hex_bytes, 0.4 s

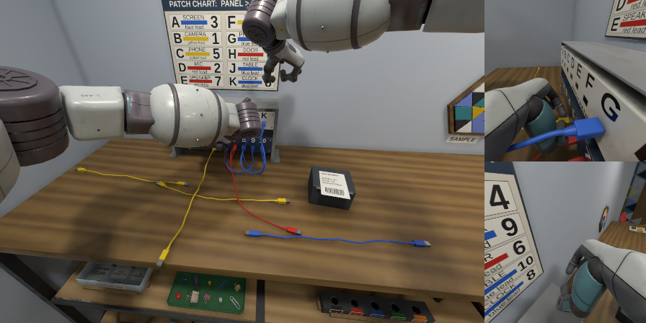R 126 152 728, -14 84 53, 97 0 26, 14, tips 24 34 133, 26 83 135, 9 54 93. L -108 382 673, -2 83 56, 100 5 -3, 0, tips 18 -43 133, 27 -70 138, 8 -56 78. Base. Head -5 34. Camera 460, 0 56 83, 100 0 0

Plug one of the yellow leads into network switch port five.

800800800800800800E1680080080080080080080080080082280881582F7967B0FFF800800800800800800800800800800800800800800
